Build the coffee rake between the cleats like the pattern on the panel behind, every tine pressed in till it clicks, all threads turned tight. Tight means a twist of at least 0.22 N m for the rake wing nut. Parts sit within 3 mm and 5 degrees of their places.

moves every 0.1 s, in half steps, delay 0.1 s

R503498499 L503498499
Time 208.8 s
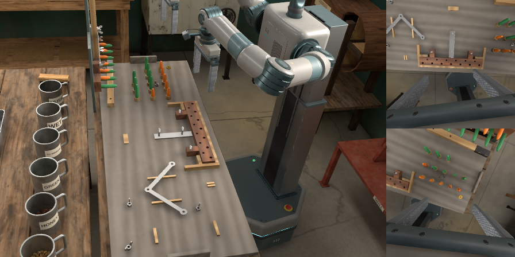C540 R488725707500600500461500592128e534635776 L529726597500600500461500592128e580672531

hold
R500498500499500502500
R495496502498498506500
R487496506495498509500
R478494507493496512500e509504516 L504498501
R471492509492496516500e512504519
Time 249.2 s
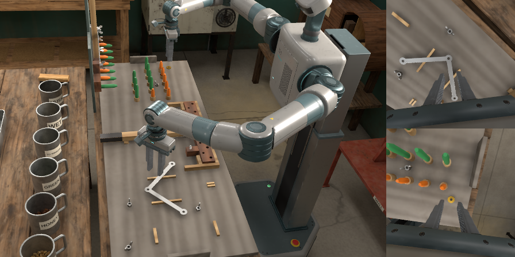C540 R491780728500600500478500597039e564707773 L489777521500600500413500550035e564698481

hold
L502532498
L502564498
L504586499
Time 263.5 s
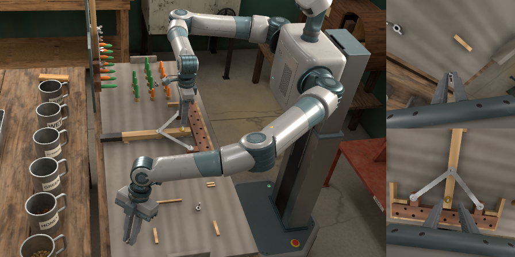C540 R510772600499600500480500598042e504703687 L474784452486596476586500449015e568702477

R455478632499516506500 L518486627500520500500
R454482636499514506500e532488633 L521490636500522500500
R454482636499514506500e537488628 L523492638502522498500e500486502
R454482634501516506500e544490621 L523494638502522498500e493484507
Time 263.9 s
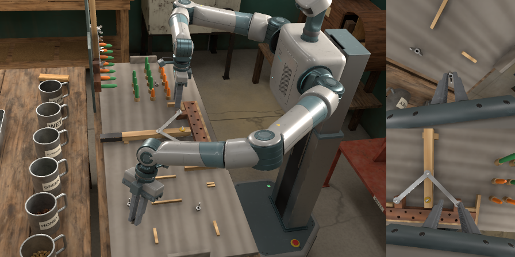C540 R502768621495600499489501599042e509701710 L477781472483596477580500440015e572698475

R454482634501516506500e548494618 L521492638502522498500
R454484636501516506500e553498613 L520494640500522500500
R454482636501516506500e558494608 L520494640500522500500
R454482636501516506500 L522494640500522500500
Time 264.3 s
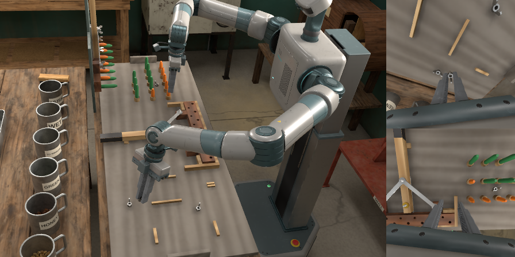C540 R494765644492600499498501600042e518700730 L480780495481596480572500431015e570695477

R456484634501516506500 L523494636502520498500
R457486631501514506500 L521492636502520498500
R461500617501514504500 L521494636502522498500e459490539
R466520600501512504500 L521494638500522500500
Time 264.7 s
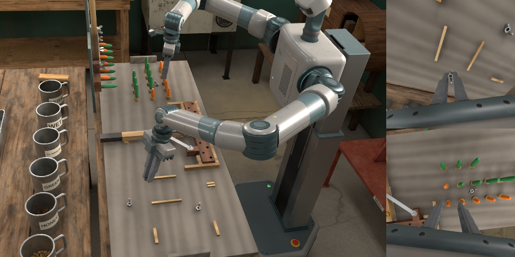C540 R487762667489599500507501600042e529700746 L484779518479596482563500422015e564694482

R474546579501510504500 L521494636500522500500
R480566559 L521494636500522500500
R486578548502506502500 L521494636502522500500
R487580538502504502500 L521494636502522500500e448494564
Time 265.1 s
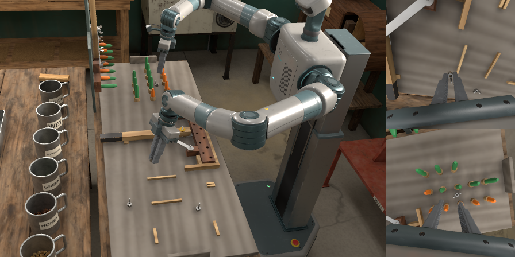C540 R482771680487599501512501599042e535705752 L487779541476596485552499415015e556692490

R493558527502504502500 L523494634502520498500e447490572
L523494634500522498500
L523494636500522500500
L523494636500522500500
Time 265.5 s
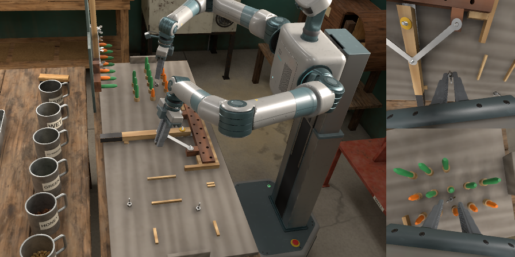C540 R480780685486599502514500599042e537708754 L490778565475596488541499409015e547690503

L521494634502522500500
L520494627502520500500
L517494590502514500500
L510496546
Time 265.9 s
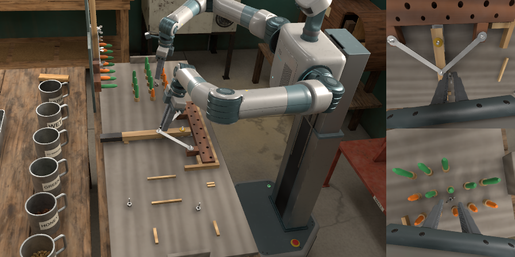C540 R480780685486599502514500599042e537708754 L493777587474596491529499404015e539691517

hold
hold
hold
hold
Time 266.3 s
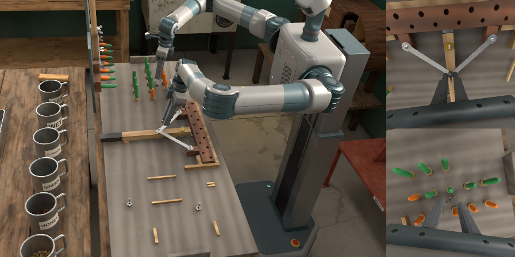C540 R480780684486599502514500599042e537708754 L494777591474596492528500404015e539691518

hold
hold
R503496496 L503498494
hold
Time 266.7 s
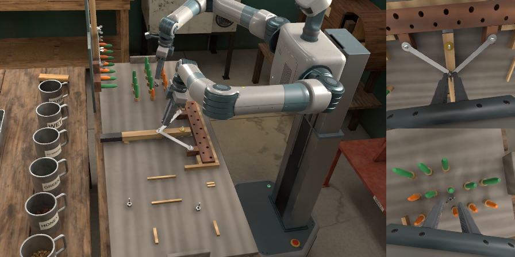C540 R480780685486599502514500599042e537708754 L494777591474596492528500404015e539691518

hold
R505498497
hold
hold
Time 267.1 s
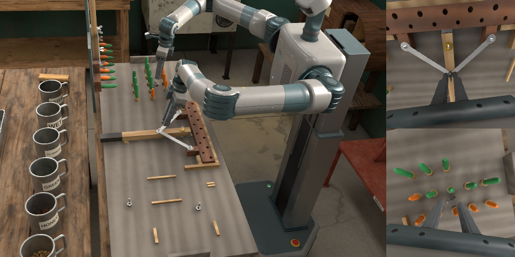C540 R480780684486599502514500599042e537708754 L494777590474596492528500404015e539691518

hold
L481510493e497504506
L462522487
L460528487
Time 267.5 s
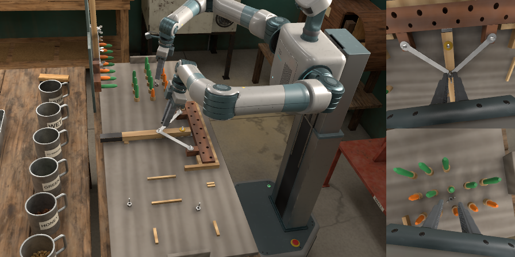C540 R480780684486599502514500599042e537708754 L491779589474596492528500404015e539692518

L473528491
L489524494
R502496498 L498520498
L502512498
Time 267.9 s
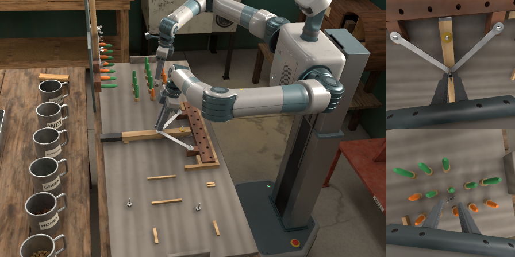C540 R480780684486599502514500599042e537708754 L487783588474596492528500404015e538695519

hold
L502500498
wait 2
L502500498500500500521
hold
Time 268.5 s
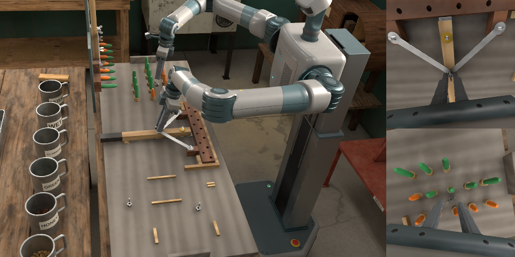C540 R480780684486599502514500599042e537708754 L487784588474596492528500404016e538695519

hold
hold
L504496499501500492500
L506492499506500479500
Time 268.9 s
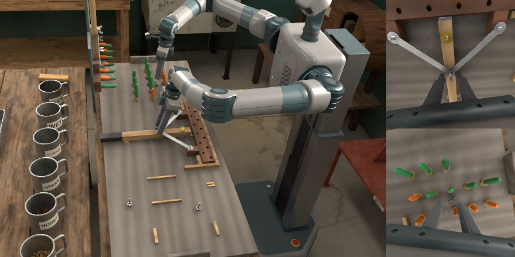C540 R480780684486599502514500599042e537708754 L487784588475596492528500404036e538696519

L506488499510500465500
L508486499513500458500
L504488499512500464500
L497494493508500477500
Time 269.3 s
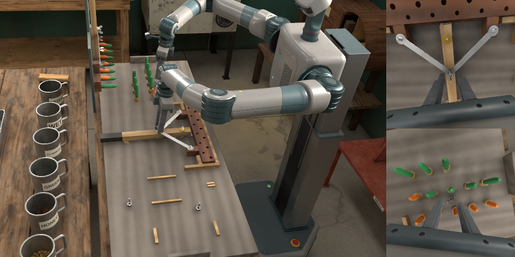C540 R480780684486599502514500599042e537708754 L488783588496600498528500404036e538698520

L503498494504498490500
L523500498500494498500
L542500503500490500500
L550498507500486500500
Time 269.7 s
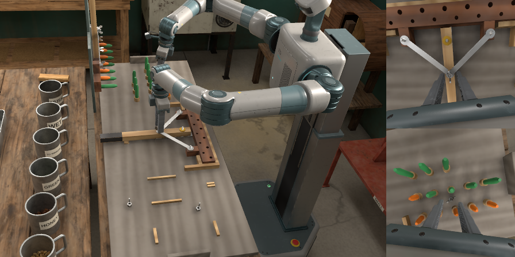C540 R480780684486599502514500599042e537708754 L490783588500600500530500405036e538698519

L546498492500486500500
L541498464500486500500
L527498448500486500500
L511498449500486500500
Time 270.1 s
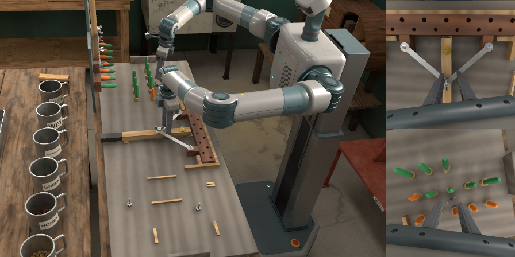C540 R480780684486599502514500599042e537708754 L497783585500600500538500408036e541698513

L487498459500486500500
L463498469500486500500e497498506
L450498475500484500500e491500517
L449498477498484500500
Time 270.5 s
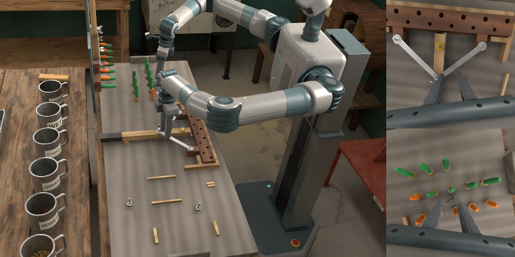C540 R480780684486599502514500599042e537708754 L493783579500600500546500411036e541697511

L456498496500484500500
L463500526500486500500
L475498548500486502500
L491498551500486502500
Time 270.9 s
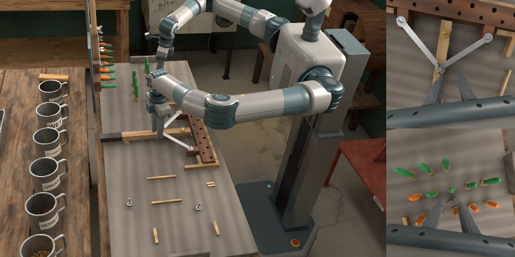C540 R480780684486599502514500599042e537708754 L486783581501600500553499415035e539698517

L514498545500486502500
L540498539500486502500
L555496536502486502500
L557496532502486500500
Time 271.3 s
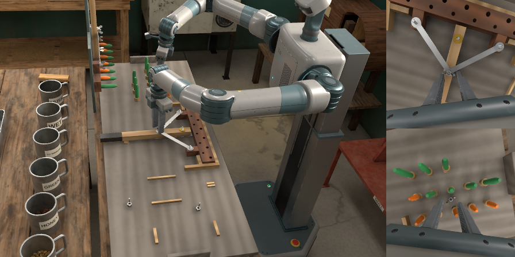C540 R480780684486599502514500599042e537708754 L489783588500600499560499420036e537697520

L554496514502486500500
L552498481500486498500
L544500459500486498500
L527500452500486498500
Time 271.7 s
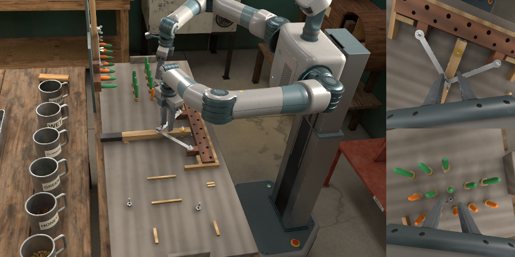C540 R480780684486599502514500599042e537708754 L497782588500600500567500425036e539696516

L502500454500486500500
L475498457500486500500
L461498459500486500500
L460498463500486500500
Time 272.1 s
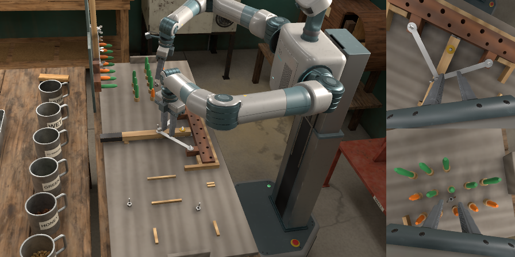C540 R480780684486599502514500599042e537708754 L496783581500600500572500431036e541697511

L459498481500484500500
L456498511500486500500
L459498536500486500500
L476498545498486502500
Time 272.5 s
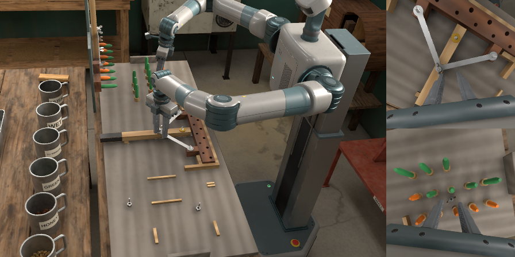C540 R480780684486599502514500599042e537708754 L488783580501600500578499437035e540698515

L500498547500486502500
L526498549500486502500
L533496544502488502500
L527496531
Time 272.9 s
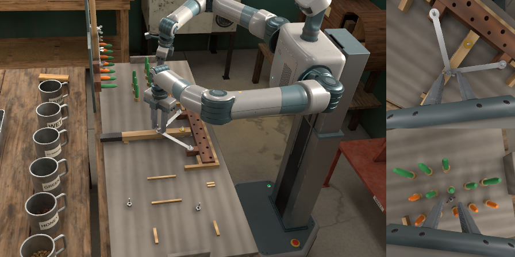C540 R480780684486599502514500599042e537708754 L489783588500600499583499444036e537697520

hold
hold
hold
hold
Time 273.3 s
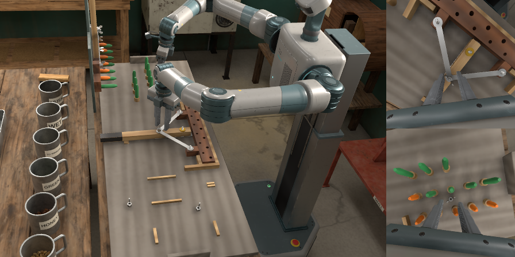C540 R480780684486599502514500599042e537708754 L491783591500600500584500445036e537697521

hold
L504498499
L505498497
hold
hold
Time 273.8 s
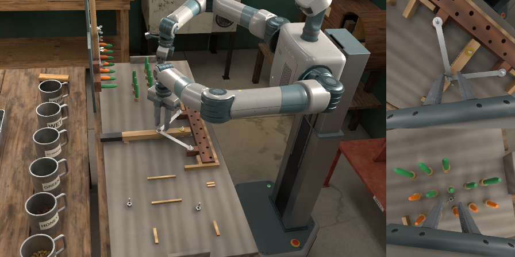C540 R480780684486599502514500599042e537708754 L491783590500600500584500445036e537697521

L513498508500496500500
L526498517500490500500
L545498508500486500500e503490494
L557498488500486500500
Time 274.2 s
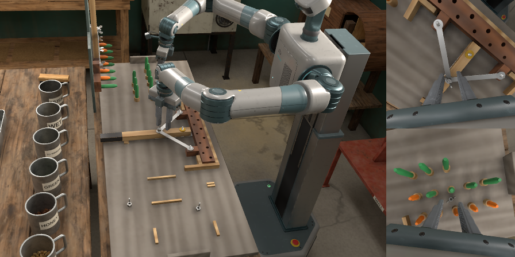C540 R480780684486599502514500599042e537708754 L494783592500600500586500449036e537696521

L548498468500486498500
L529500460500486498500
L502498454500486498500
L481498448500486500500
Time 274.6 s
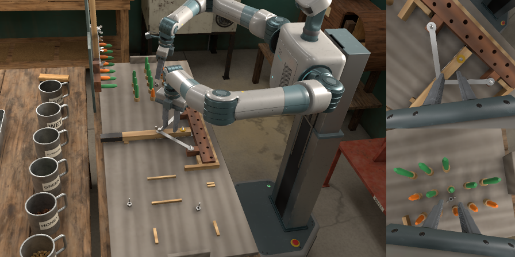C540 R480780684486599502514500599042e537708754 L499783587500600500590500456036e540695514

L475498447498486500500
L471498454498484500500
L461498481500484500500
L448498509500486500500
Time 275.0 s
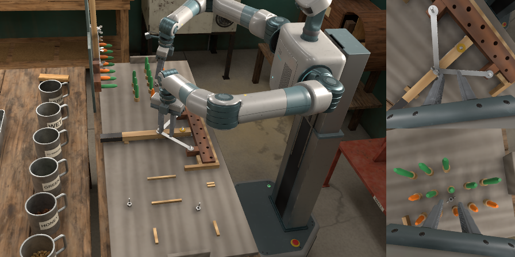C540 R480780684486599502514500599042e537708754 L494783579501600500593499464036e542696511

L454498529500486500500
L473498538500486502500
L498498548500486502500
L516498558500486502500
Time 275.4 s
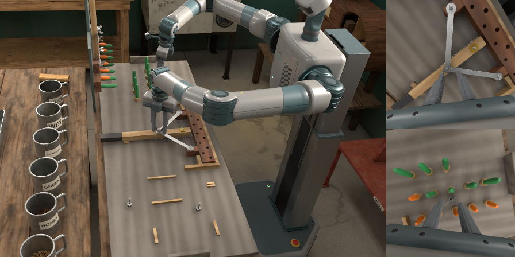C540 R480780684486599502514500599042e537708754 L488783585501600500596499472036e538696518

L524498559500486502500
L527498553502486500500
L544498530502486500500
L558498504502486500500
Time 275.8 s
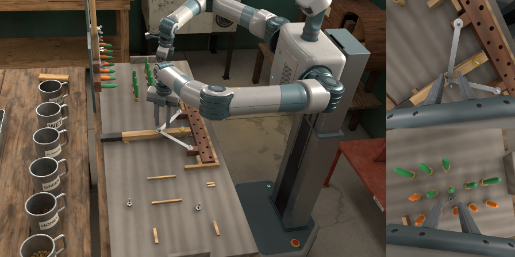C540 R480780684486599502514500599042e537708754 L492783594500600500598500480036e536696523

L556498483500486500500
L540498470500486500500
L518498456500486498500
L500498443500486498500
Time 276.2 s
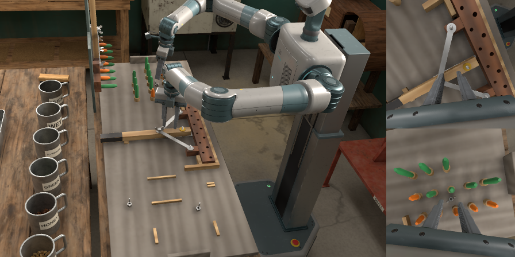C540 R480780684486599502514500599042e537708754 L499782591500600500599500488036e539695518

L494500440500486498500e516498464
L487500445500486500500
L467498468500484500500
L449496489500484500500
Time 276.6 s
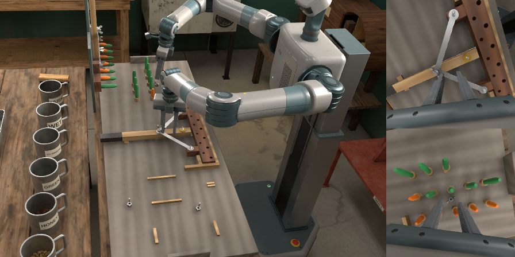C540 R480780684486599502514500599042e537708754 L497783582500600500600500497036e541694512

L449498511498486500500
L461498526498486502500
L480498545500486502500
L494498558500486502500
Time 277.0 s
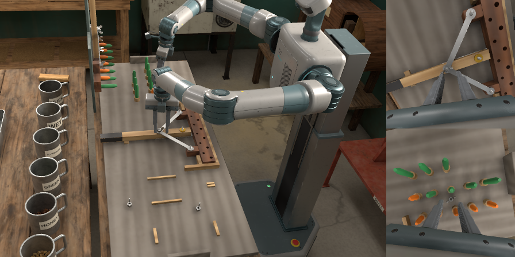C540 R480780684486599502514500599042e537708754 L489783585501600499600499505036e538695519

L503498563502486502500
L504496558502486502500
L504498537
L503498517
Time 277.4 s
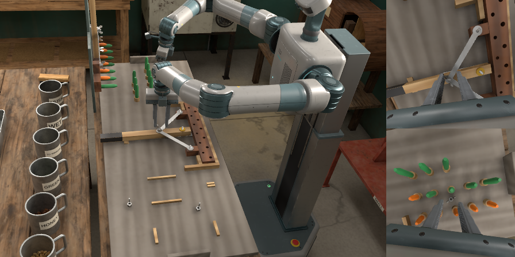C540 R480780684486599502514500599042e537708754 L489783595500600500599500513036e536695526

hold
hold
hold
hold
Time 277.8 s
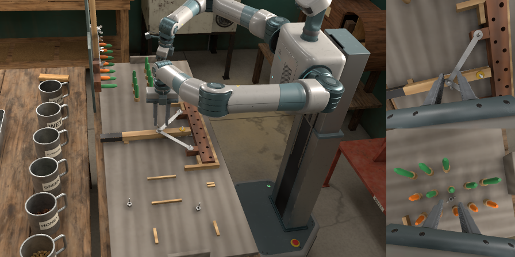C540 R480780684486599502514500599042e537708754 L489783596500600500599500514036e535696526

L499502480500500500512
L496506463
L495514457
L498518467500506500500
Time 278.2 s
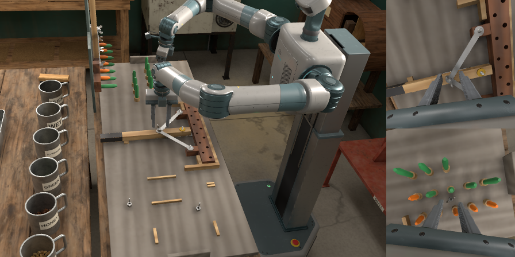C540 R480780684486599502514500599042e537708754 L489784591500600500599500514048e536696523

L499516482500544500500
L501508492500586500500
L503500496500618500500
L502498498500630500500
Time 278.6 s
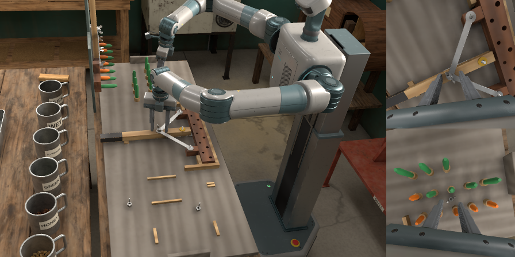C540 R480780684486599502514500599042e537708754 L488786589501600500597500475048e537699522

L502498498500634500500
L502500498500634500500e500506502
L502498498500634502500
L502498498500634502500
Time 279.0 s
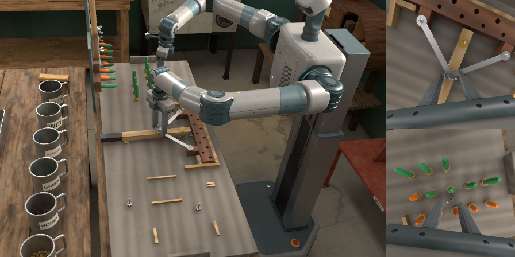C540 R480780684486599502514500599042e537707754 L488786589501600500551499414048e537700522

L502498498500634500500
L502498498500634500500
L502498498500634500500
L502498498502634500500
